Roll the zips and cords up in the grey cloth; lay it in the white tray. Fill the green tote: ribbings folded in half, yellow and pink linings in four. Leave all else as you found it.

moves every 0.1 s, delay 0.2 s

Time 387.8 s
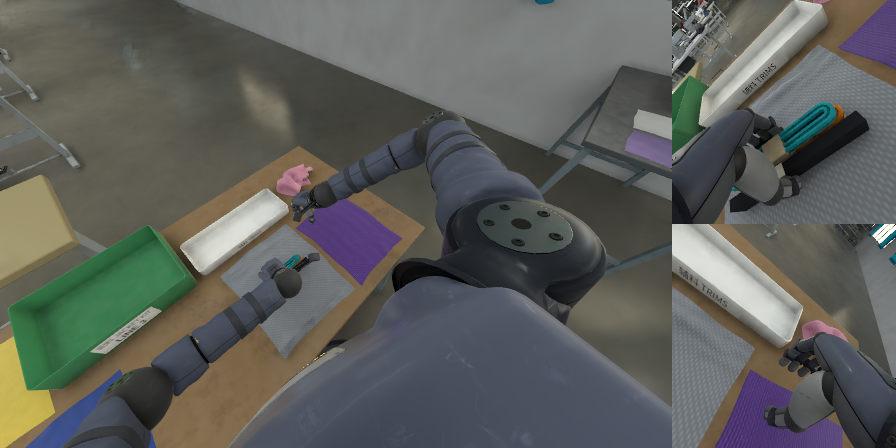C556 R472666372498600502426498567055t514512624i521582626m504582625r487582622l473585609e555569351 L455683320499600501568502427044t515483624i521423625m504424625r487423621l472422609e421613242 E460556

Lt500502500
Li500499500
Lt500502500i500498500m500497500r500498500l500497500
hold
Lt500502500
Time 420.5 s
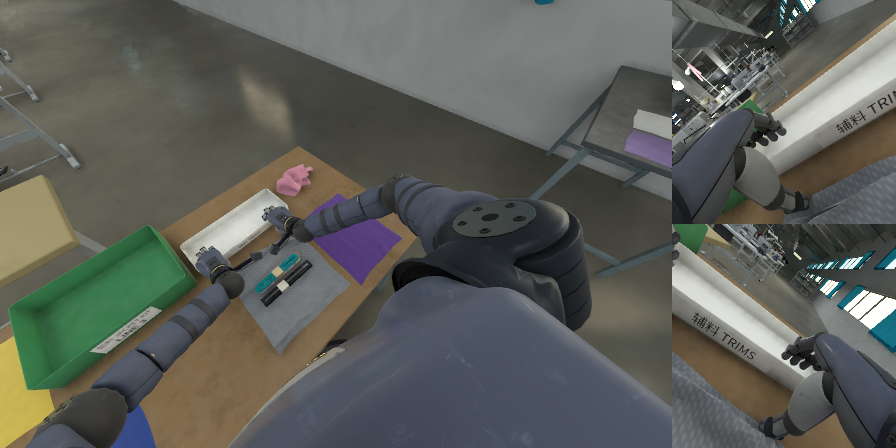C556 R442678370470592527432460562082t515497624i521594625m504594625r487595622l472596606e539599339 L401678333470591527568541439081t515502624i521406626m504406625r487406622l473407608e408609235 E460556

R495500506 L497500503
R495500506t500502501 L497499503
R494501506 L497499503t500499501
R495500507 L496500503t500499500
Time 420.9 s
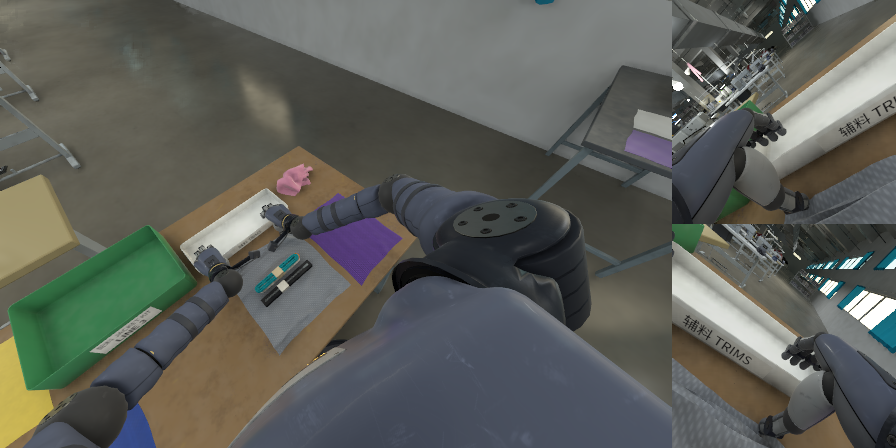C556 R440678372470592527432460562081t515498625i521594625m504594625r487595622l472596606e537599339 L399678334470591527568541439081t515502624i521406626m504406625r487406622l473407608e408608236 E460556

R495500507t500501500 L496500503
R495500506 L497500503
R495499506 L497500503
R495500506t500500499 L496501503
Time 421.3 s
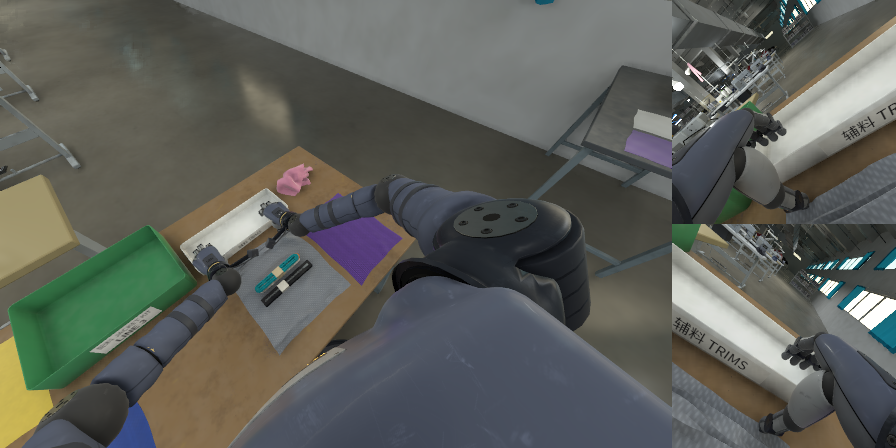C556 R438678375470592527432460562080t515499625i521594625m504594625r487595622l472596606e535599338 L398678335470591527568541439080t515501624i521406626m504406625r487406622l473407608e409608237 E460556

R494501507 L496501503
R494501507 L497501503
R494501506 L497500503
R496501504
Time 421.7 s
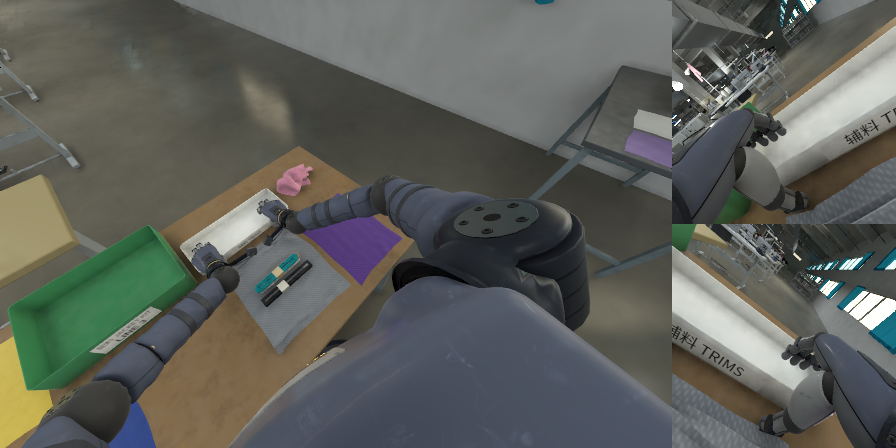C556 R436679378470591527432460562079t515500624i521594625m504594625r487595622l472596606e532599338 L396678336470591527568541439080t515501624i521406626m504406625r487406622l473407608e409608238 E460556

hold
R500501500t500499501
hold
Rl500499500 L500499500
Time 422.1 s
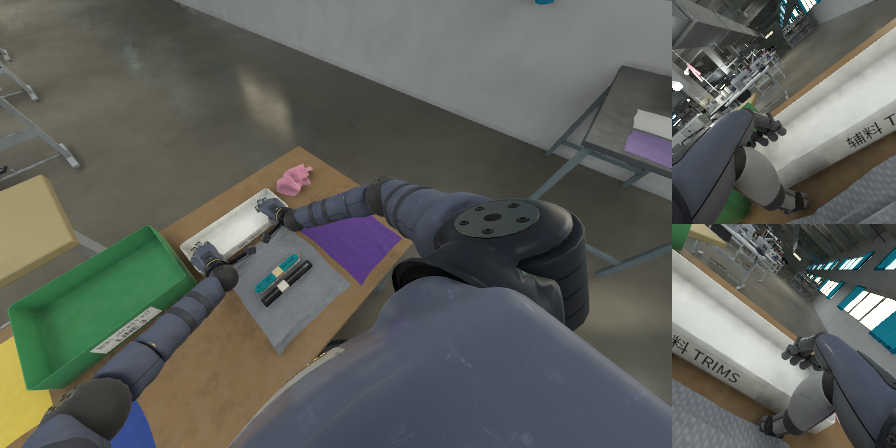C556 R434679379470592527432460562079t515500624i521594625m504594625r487595622l472596606e530599337 L396678337470591527568541439080t515501624i521406626m504406625r487406622l473407608e409608238 E460556

R500497500t500499500 L500495500499500499500
R500492500499500499500t500498500r500498500l500499501 L501489499r500499500
R501486501t500503500i500497500m500499500r500494500l500495502 L503483498498500498500
R503482500498499498500t500508501i500495501m500497500 L507480495497500496500t500501500i500499500m500499500r500498500l499497499
